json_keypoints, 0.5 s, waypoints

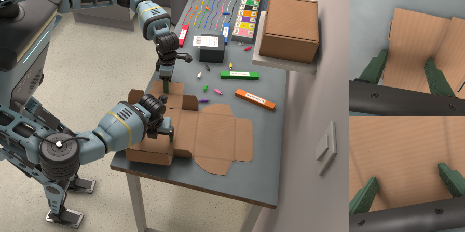R 550 -42 817, -1 23 -97, 100 5 0, 100. L 533 237 814, 0 -4 -100, 5 -100 4, 62. Base. Camera 752 -747 1760, -12 65 -75, 98 19 0
{"right": {"points": [551.6, -69.3, 933.4, 490.7, -45.0, 816.5, 610.1, -39.4, 816.6]}, "left": {"points": [533.1, 242.3, 933.7, 535.0, 196.1, 815.7, 530.8, 277.9, 812.0]}, "base": [0.0, 0.0, 0.000]}

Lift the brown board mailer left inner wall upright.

{"right": {"points": [551.4, -69.2, 918.7, 490.6, -44.9, 801.7, 610.0, -39.3, 801.9]}, "left": {"points": [518.6, 232.4, 960.4, 534.2, 184.9, 844.2, 531.2, 264.3, 838.7]}}
